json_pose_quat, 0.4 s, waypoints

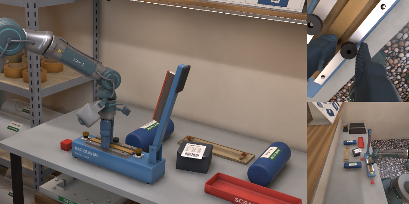R 366 -419 98, -12 -2 -99, -98 -16 12, 32. Base. Camera -1103 -1045 854, 90 27 -34, 31 -95 4
{"arm": {"position": [0.366, -0.419, 0.098], "rotation": [0.046, 0.760, -0.647, -0.038], "gripper": 0.032}, "base": [0.000, 0.000, 0.000]}

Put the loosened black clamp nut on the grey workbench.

{"arm": {"position": [0.370, -0.407, 0.098], "rotation": [0.023, 0.373, -0.926, -0.060]}}
